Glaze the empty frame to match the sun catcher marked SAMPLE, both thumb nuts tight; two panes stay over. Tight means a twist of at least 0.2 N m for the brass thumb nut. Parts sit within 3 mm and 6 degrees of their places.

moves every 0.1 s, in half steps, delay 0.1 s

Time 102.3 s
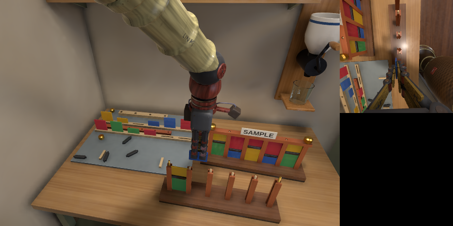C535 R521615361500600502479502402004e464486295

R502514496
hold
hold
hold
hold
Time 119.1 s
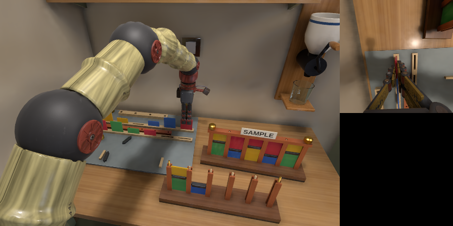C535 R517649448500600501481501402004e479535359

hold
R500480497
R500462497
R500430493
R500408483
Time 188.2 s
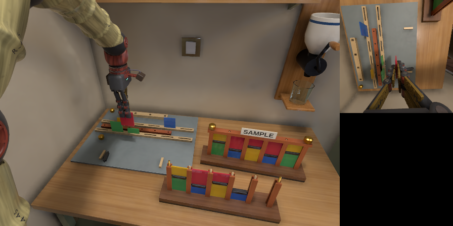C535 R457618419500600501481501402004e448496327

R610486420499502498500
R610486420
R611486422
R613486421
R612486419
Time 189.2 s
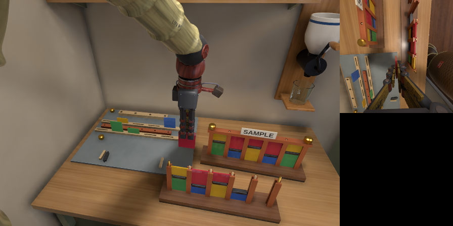C535 R515611378500600501480501402004e465488303

R613486421
R609486421
R604486425
R591490434
R572494450
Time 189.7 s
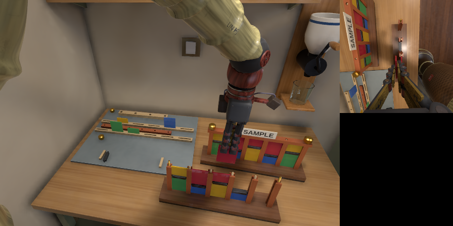C535 R544608358499600501479501402004e474488298

R540506470
R515514490
R500514497
R497504500
hold
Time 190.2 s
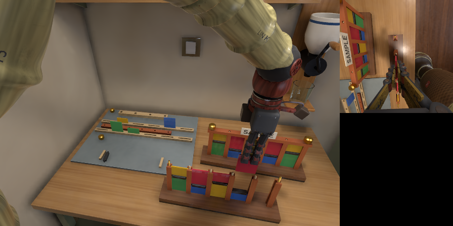C535 R554610352500600500479500402004e479490297

hold
hold
hold
R498498501
hold
hold
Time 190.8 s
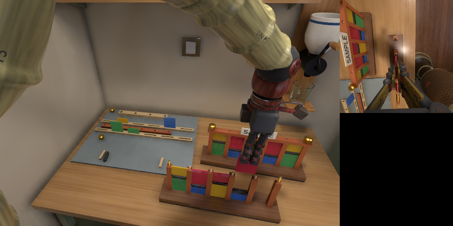C535 R554610352500600500479500402004e479490297

hold
R499504498
R499514498
R499522498
R499524498
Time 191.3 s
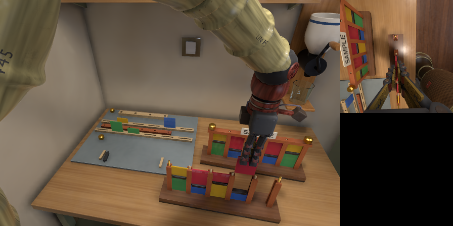C535 R554613352500600500479500402004e480491298

R498528497
R498536497499500498500
R499550498
R499558498500500500500
R499552498
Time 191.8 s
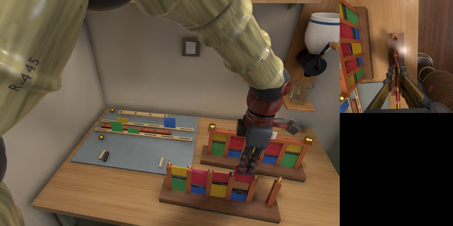C535 R554624352500600499479499402004e483494301

R499540498
R498526497
R498514497
R499504498
hold
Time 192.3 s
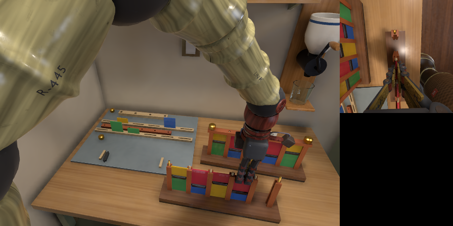C535 R554632352500600500479500402004e487497303

hold
R499498498
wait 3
R499496498
hold
hold
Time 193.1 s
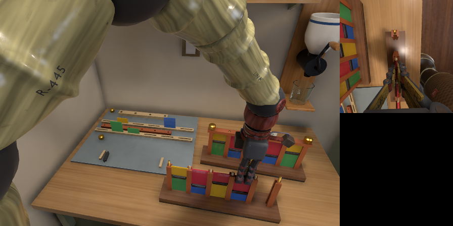C535 R554632352500600500479500402004e487498303

hold
R499496498500500500510
hold
hold
hold
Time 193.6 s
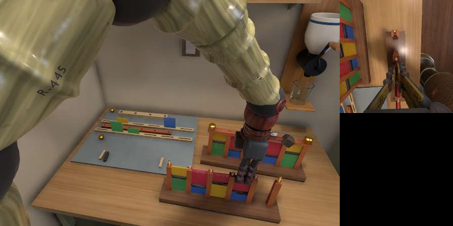C535 R554632352500600499479499402004e487498304

hold
hold
R499498498
hold
hold
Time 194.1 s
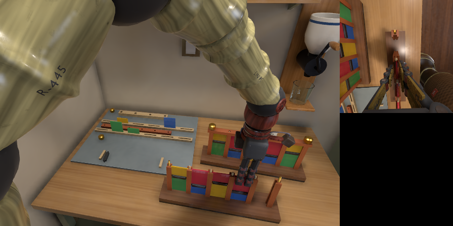C535 R554632352500600499479499402016e487498304

hold
R499484498
R499468498
R499436498
R493414500500500500504
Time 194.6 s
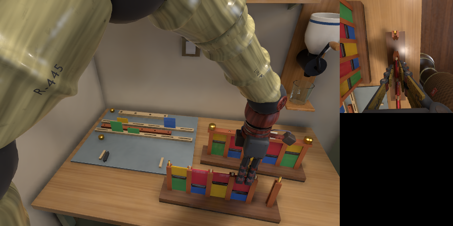C535 R554630352500600500479500402016e486496303

R474408516
R449420536
R424454558
R405488574
R395512581
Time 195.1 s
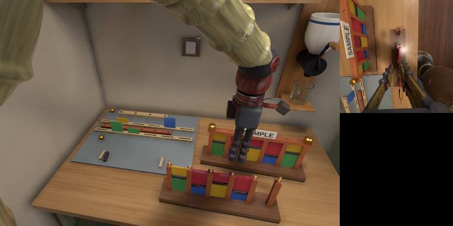C535 R544610359501600500479500402020e475489299

R395520581
R396524578501498502500
R396524575
R396526575
R397526577
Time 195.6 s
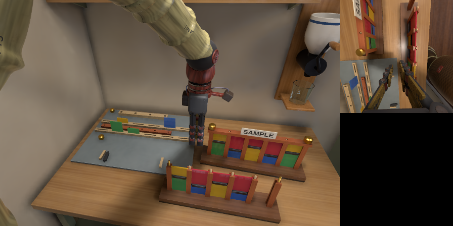C535 R517615381501600499480499402020e467490307

R397526577
R397524579
R396524578
R397524577
R397524577
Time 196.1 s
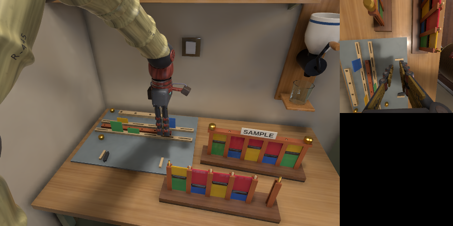C535 R490622402501600499480499402020e460495320

R399524578
R397524577504498502500
R396524578
R396524578
R399524578
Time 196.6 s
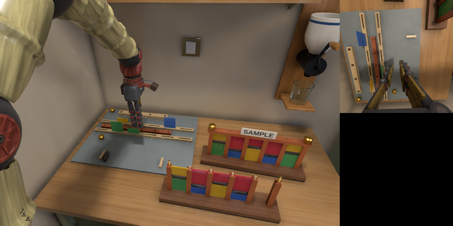C535 R463629423501600499481500402020e450503335

R401524574
R406524571
R418520560
R437518546
R464518525
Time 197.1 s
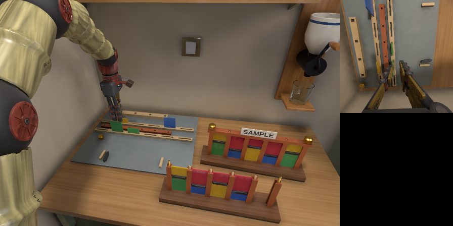C535 R438636443501600499481500402020e440515350

R487520506
R500514497
hold
hold
hold
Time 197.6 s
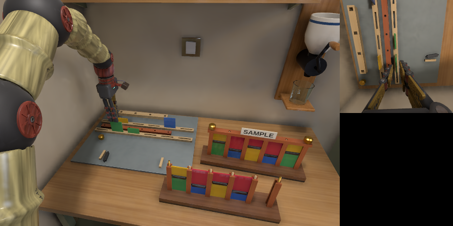C535 R433640446500600500481500402020e437519354

R500504497
R502514499
R502528499
R500534497500498500480
R500530497
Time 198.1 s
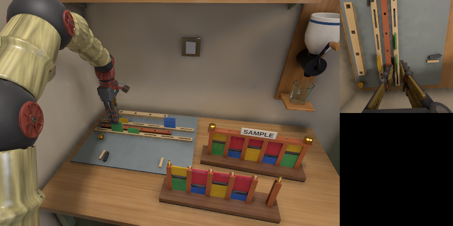C535 R433645447500600500481500402020e437521355

R500520497
hold
hold
hold
hold
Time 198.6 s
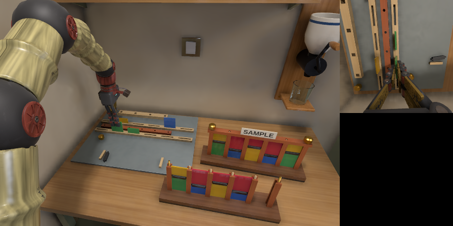C535 R433649447500600500482500402005e437523357

hold
hold
R500496497
hold
R501494494
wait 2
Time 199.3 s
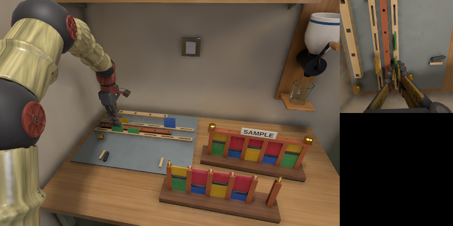C535 R433649446500600500482500402004e437523356

hold
R500482497
R500462497
R504428495
R512406486
R543406467
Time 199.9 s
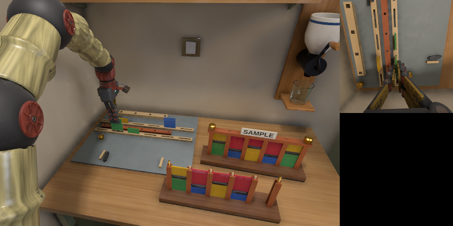C535 R434642446500600500482500402004e438519354

R577426443
R599452426
R610466420500502500500
R611476418
R611478418
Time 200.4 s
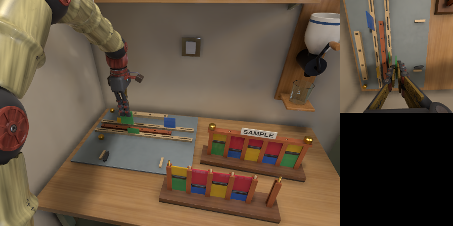C535 R454625432499600502481501402004e447504339

R611478418
R612478416
R612476416
R614476418
R614478418
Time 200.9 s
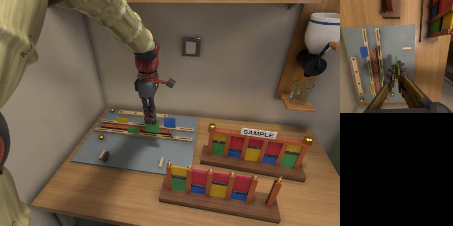C535 R483620411499600502481502402004e458496323

R614478418496502498500
R612478416
R612476416
R614478415
R615476417
